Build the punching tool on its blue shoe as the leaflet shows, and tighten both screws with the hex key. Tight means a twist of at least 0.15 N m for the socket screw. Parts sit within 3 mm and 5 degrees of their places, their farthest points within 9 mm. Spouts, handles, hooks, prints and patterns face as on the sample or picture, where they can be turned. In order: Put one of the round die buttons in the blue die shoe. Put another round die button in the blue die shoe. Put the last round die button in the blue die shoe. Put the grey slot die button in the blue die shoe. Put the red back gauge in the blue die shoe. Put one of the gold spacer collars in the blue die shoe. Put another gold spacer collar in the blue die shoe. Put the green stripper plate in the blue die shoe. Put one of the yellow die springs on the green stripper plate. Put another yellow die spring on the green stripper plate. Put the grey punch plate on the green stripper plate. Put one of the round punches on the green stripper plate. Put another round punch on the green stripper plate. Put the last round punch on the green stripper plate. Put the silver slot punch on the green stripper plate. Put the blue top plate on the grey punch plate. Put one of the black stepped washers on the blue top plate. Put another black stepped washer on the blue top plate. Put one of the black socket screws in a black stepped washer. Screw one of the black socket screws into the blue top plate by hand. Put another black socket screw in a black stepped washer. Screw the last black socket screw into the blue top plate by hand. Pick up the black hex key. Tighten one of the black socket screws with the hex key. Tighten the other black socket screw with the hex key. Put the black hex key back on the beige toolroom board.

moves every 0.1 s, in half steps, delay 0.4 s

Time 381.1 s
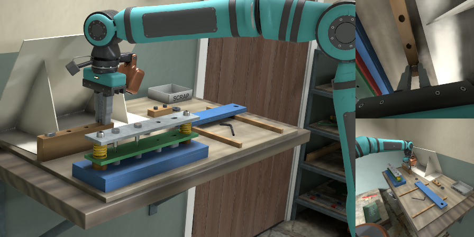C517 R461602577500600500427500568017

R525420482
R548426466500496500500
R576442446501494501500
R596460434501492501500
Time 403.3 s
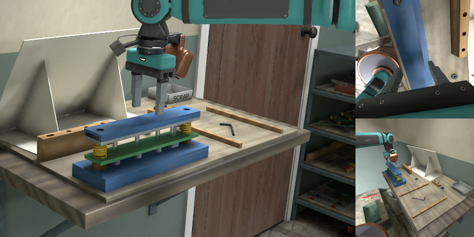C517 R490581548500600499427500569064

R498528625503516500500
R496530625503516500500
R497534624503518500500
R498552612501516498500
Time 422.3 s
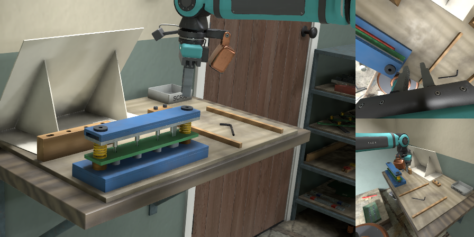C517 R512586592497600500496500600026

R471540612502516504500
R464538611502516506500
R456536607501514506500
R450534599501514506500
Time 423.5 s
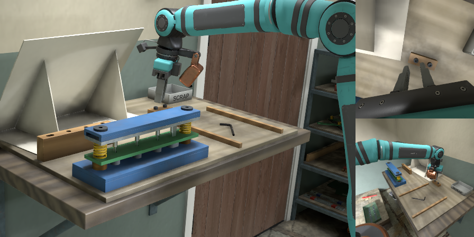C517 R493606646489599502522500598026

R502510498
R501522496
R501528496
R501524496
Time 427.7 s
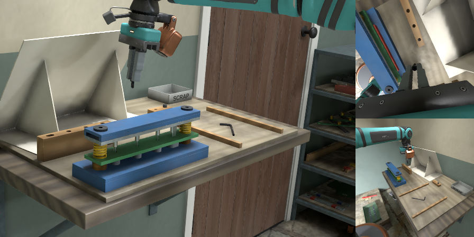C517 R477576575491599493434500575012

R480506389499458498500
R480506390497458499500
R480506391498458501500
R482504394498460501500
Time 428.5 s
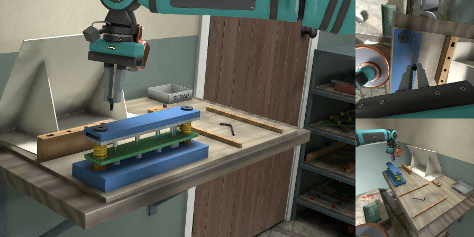C517 R469579534496599489405500530012

hold
hold
hold
hold
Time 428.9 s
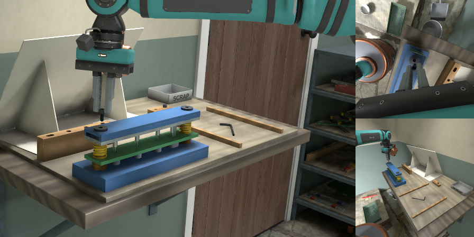C517 R467580521499599488401500513012

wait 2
R504504499
R504512499
R504514498
R502514498
R502514498
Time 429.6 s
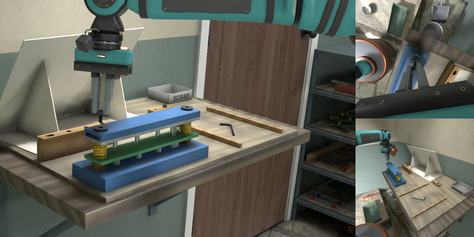C517 R467580520499599488401500513012

R502516500
R502514500
R504510499
hold
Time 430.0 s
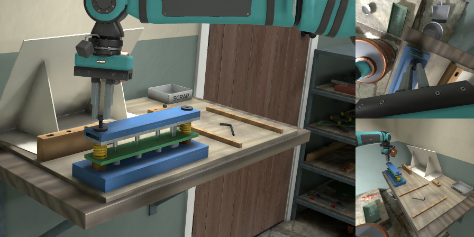C517 R467583520499599488401500513012

hold
R502500500500500500510
R502500500500500500506
hold
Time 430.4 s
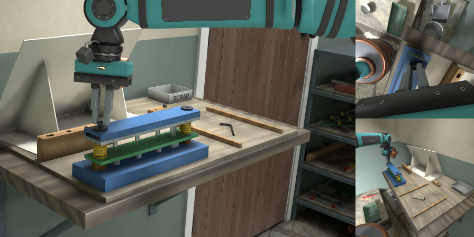C517 R467586520499599488401500513012

hold
hold
R504496498506500499500
R504496498514500498500
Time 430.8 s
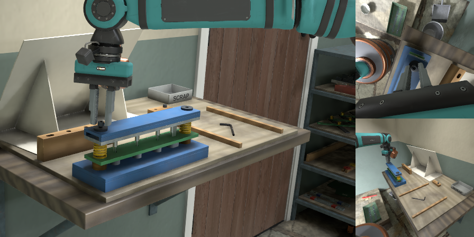C517 R467586520499599488401500513018

R502496498520500499500
R502496498518492500500
R502496498512456500500
R504498498506414501500
R504498500502386500500
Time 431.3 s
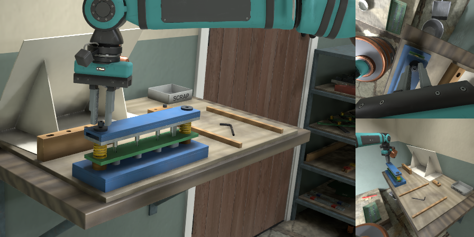C517 R467586520499600495401500513018

R504496500500378500500
R503496499500378500500
R501498498499378502500
R501498498499376502500
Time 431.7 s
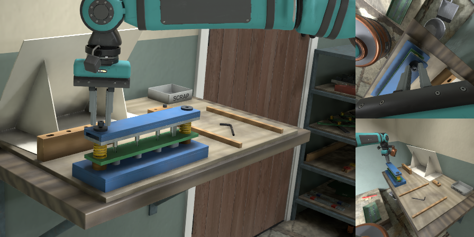C517 R467586520500600500405500469018

R503498500500376500500
R504496498501376502500
R504496499501376502500
R504496500500376500500
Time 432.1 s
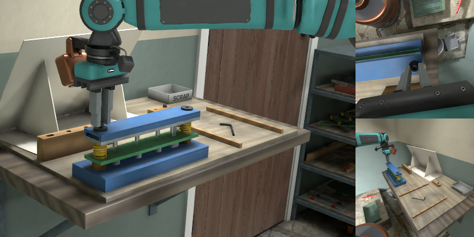C517 R467586520500600500455500411018

R502498500500378500500
R501498498500378500500
R503498499500378500500
R504496498500376500500
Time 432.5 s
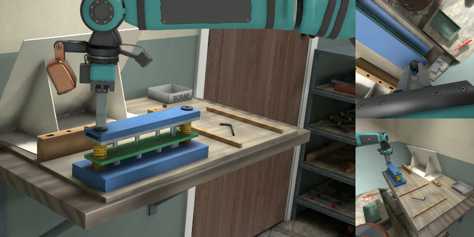C517 R467586520500600500533500406018

R503498500500376500500
R502498499500376500500
R502498500500378500500
R502496498500378500500
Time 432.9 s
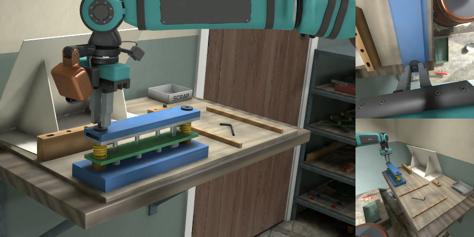C517 R467586520500600500590500457018

R502496498500384500500
R503498499500420500500
R503498499500462500500
hold
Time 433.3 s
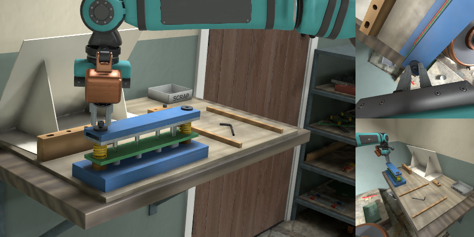C517 R467586520500600500594500534018

R503496500500500500482
hold
hold
hold
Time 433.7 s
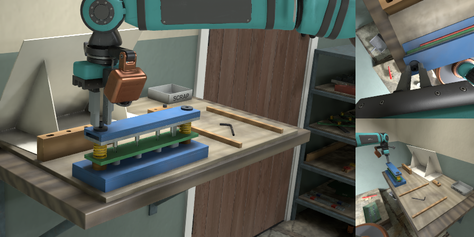C517 R467586520500600500576500565018

R503498500500508500500
R503498500500544500500
R503498500500586500500
R503498500500614500500
R503498499500624500500
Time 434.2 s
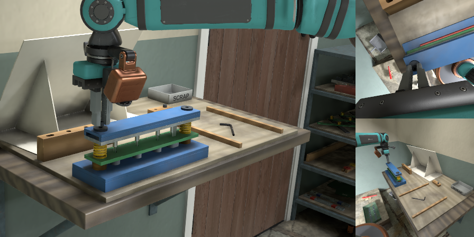C517 R467586520500600500577500563012

R502498499500626500500
R502498498500626500500
R504498499500624500500
R504498499500624500500
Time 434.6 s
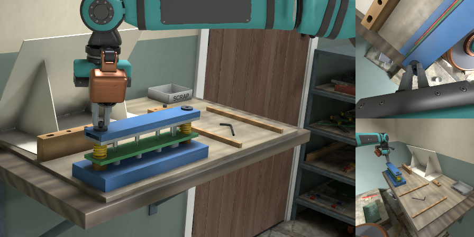C517 R467586520500600500600500505012

R502498499500626500500
R501498499500626500500
R503498500500626500500
R503498499500624500500
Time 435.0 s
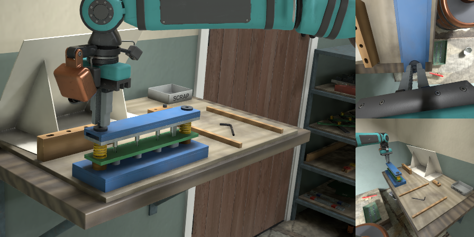C517 R467586520500600500573500432012

R502498498500624500500
R502498498500626500500
R502498500502626500500
R502498499502626499500
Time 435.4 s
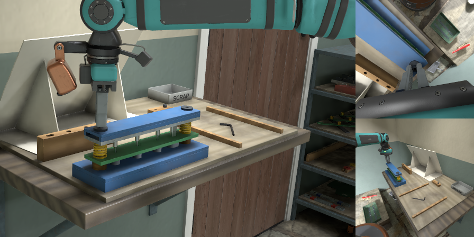C517 R467586520500600499501499400012

R502498499500624500500
R503498500500624500500
R503498499500624500500
R503498499500626500500
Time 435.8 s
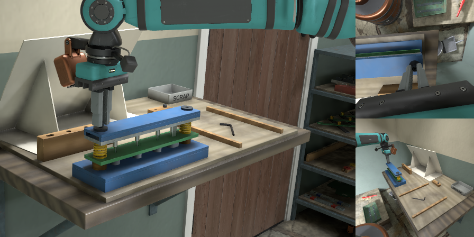C517 R467586520500600500429500430012

R502498498500626500500
R502498500500626500500
R502498500500626498500
R502498499499626498500
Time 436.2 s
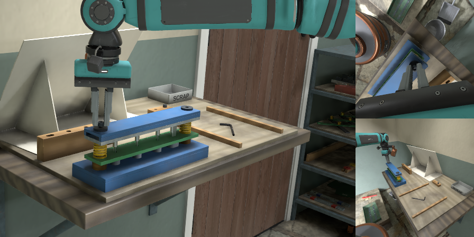C517 R467586520500600500400500503012

R502498499500624500500
R503498500500618500500
R503498499500580500500
R503498499500538500500
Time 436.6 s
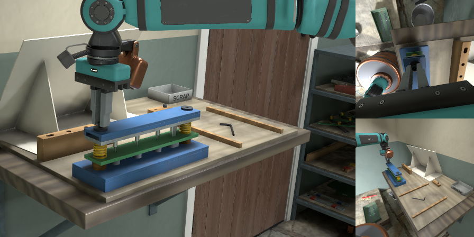C517 R467586520500600500433500574012

hold
hold
hold
R502498498500500500510
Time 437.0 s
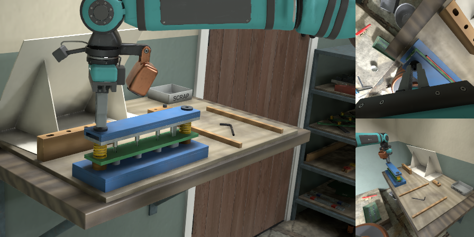C517 R467586520500600500482500598012

R502498498500500500507
hold
hold
R504496501500476500500
R504496501500434500500
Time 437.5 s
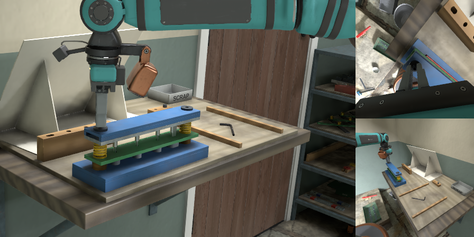C517 R467586520500600500482500598022

R502496498500396502500
R503498499499378502500
R503498499500374500500
R503498500500374500500
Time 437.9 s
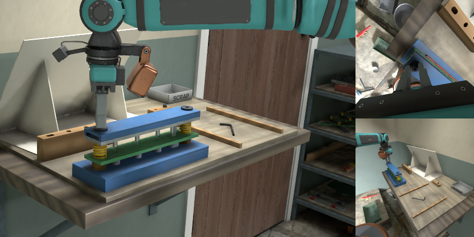C517 R467586520500600500474500596019

R502496499501376502500
R504496498501376502500
R503496497500376502500
R502498498500374500500
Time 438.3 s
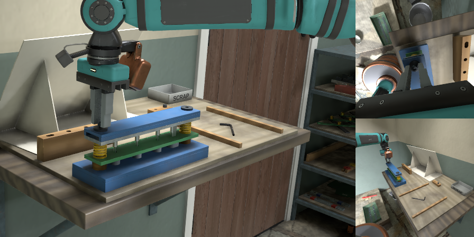C517 R467586520500600500414500551019

R502498498500374500500
R503498499500374500500
R503496499499376502500
R503496500499376501500
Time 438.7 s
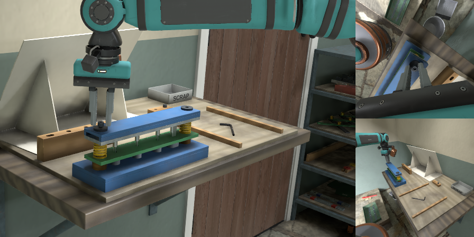C517 R467586520500600500403500474019

R503498501499374503500
R504498498501374502500
R504498499500374502500
R502496498500376500500
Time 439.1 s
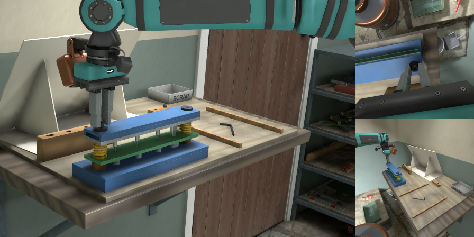C517 R467586520500600500452500412019

R502496498500376500500
R503498499500376500500
R503498499500374500500
R503498500500374500500
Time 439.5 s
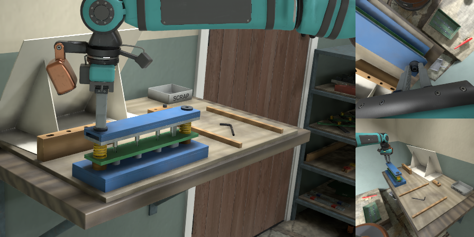C517 R467586520500600500530500405019

R502496499500374500500
R502496499500376500500
R502496500500376500500
R502498500500374500500
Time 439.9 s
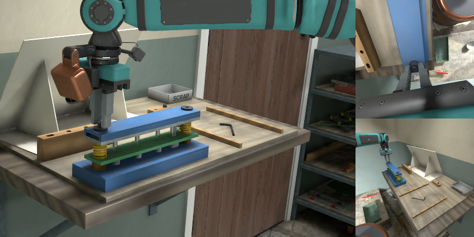C517 R467586520500600500590500455019

R502498499500398500500
R503498499500442500500
hold
R503498500500496500500
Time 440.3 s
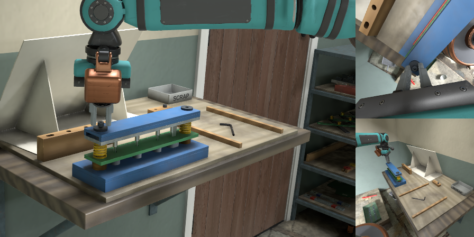C517 R467586520500600500594500533019

R503498497500500500481
hold
R504496498
hold
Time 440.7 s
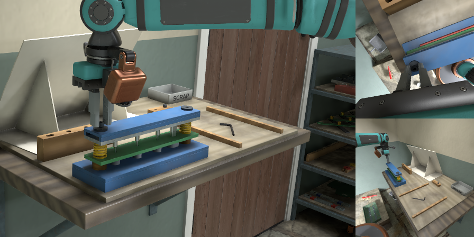C517 R467586520500600500576500565019

R503496500500524500500
R504496498500568500500
R504496498500604500500
R503496499500620500500
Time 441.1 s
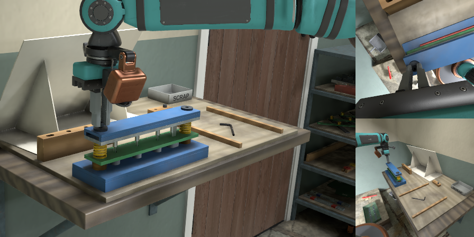C517 R467586520500600500576500565012

R503496499500624500500
R502496498500626500500
R502496498500626500500
R504496499500626500500
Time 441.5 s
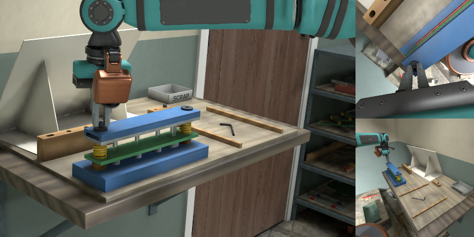C517 R467586520500600500599500516012

R504496498500626500500
R502496499501624502500
R501496498500624500500
R503496499500624500500
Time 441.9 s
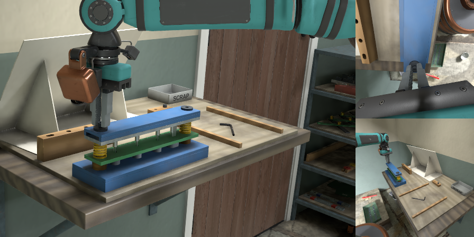C517 R467586520501600500579499439012

R503496499500626500500
R502496498502626500500
R502496500502626500500
R502496499500626500500
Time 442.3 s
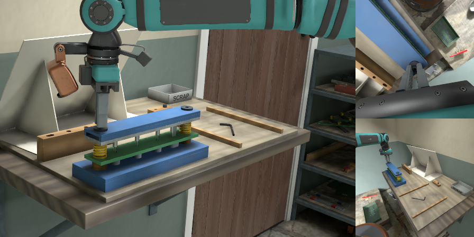C517 R467586520501600499512499401012

R502496499500624500500
R502496499500624500500
R503496500501624498500
R503496499501626498500
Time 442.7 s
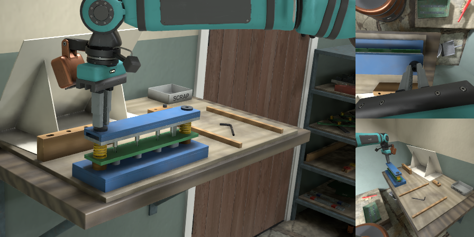C517 R467586520500600499436500423012

R502496499500626500500
R502496500500626500500
R502496500500626500500
R502496499499626498500
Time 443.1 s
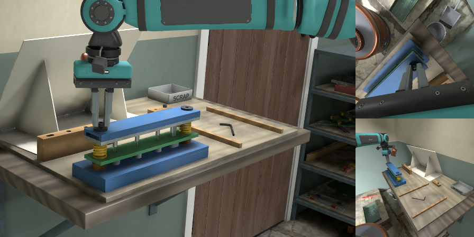C517 R467586520500600500400500493012

R502496499500624500500
R503496500500624500500
R503496500500600500500
R503496499500558500500
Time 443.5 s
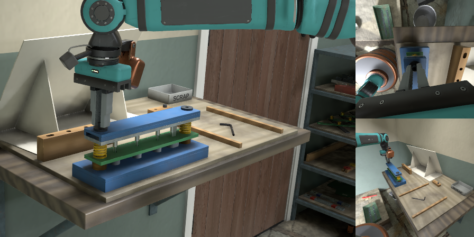C517 R467586520500600500426500567012

R502496499500522500500
hold
hold
hold
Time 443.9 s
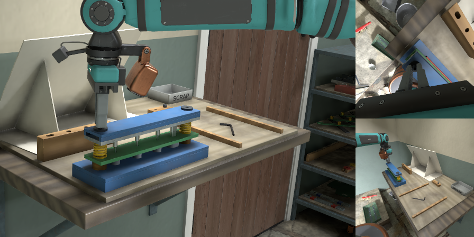C517 R467586520500600500480500598012

R504496499500500500510
R504496499500500500507
hold
hold
R502498500500476500500
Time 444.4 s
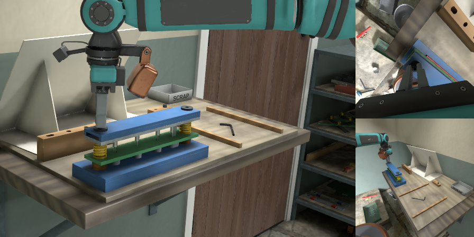C517 R467586520500600500482500598015

R502498500500432500500
R502498498500396500500
R503498499500378500500
R501498498500376500500
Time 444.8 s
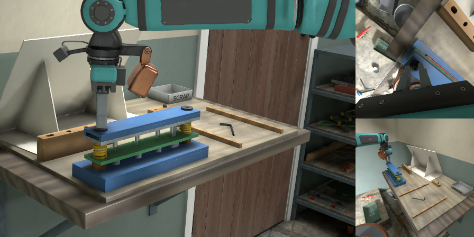C517 R467586520500600500482500598019

R501498499500374500500
R503496498501374502500
R504496498501374502500
R504496499500376502500
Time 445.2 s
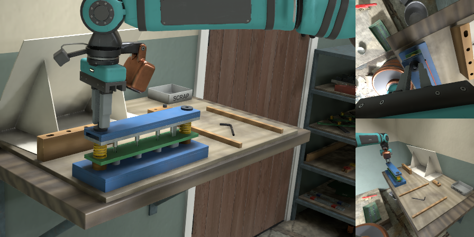C517 R467586520500600500426500568019

R502498500500376500500
R502498498500376500500
R503498499500374500500
R503496499499374502500
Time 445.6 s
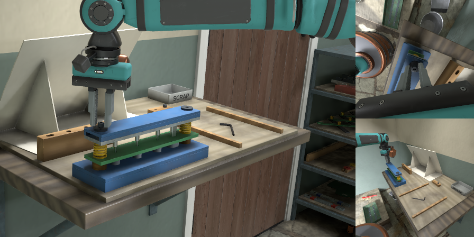C517 R467586520500600500400500493019

R503496500499374501500
R503496501498376501500
R504498498501376502500
R502498500500376502500
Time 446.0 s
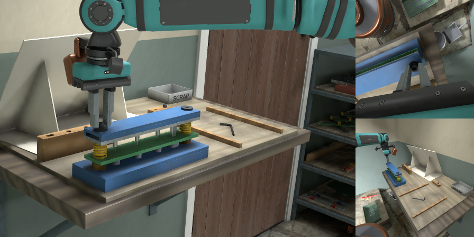C517 R467586520501600500435500424019

R504498498500374500500
R502498498500374500500
R503498499500374500500
R503496499500376500500
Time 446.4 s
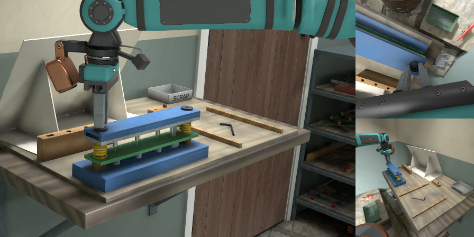C517 R467586520500600500510500400019

R503496500500376500500
R502498499500374500500
R502498499500374500500
R502498500500374500500
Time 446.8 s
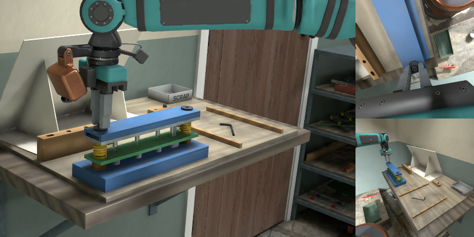C517 R467586520500600500579500439019

R502496498500376500500
R502496499500400500500
R503496499500442500500
R503498499
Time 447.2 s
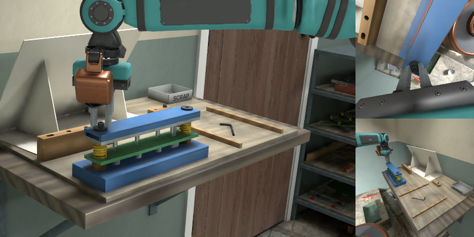C517 R467586520500600500599500514019

hold
R504498498500500500481
hold
hold
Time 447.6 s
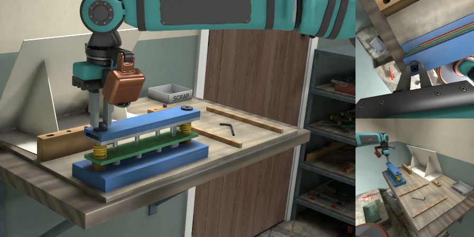C517 R467586520500600500577500564019

hold
R503496500500524500500
R503496500500568500500
R503496500500604500500
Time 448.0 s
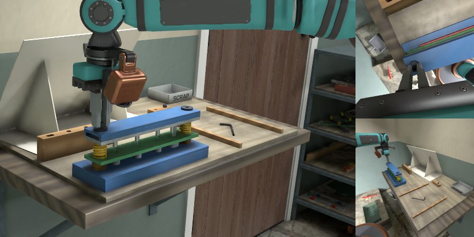C517 R467586520500600500576500565012

R503496499500622500500
R503496499500624500500
R502496498500626500500
R502496498500624500500
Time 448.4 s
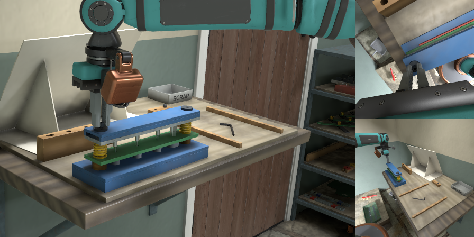C517 R467586520500600500590500543012

R504496499500624500500
R504496498500626500500
R502496499500626500500
R503496500500626500500
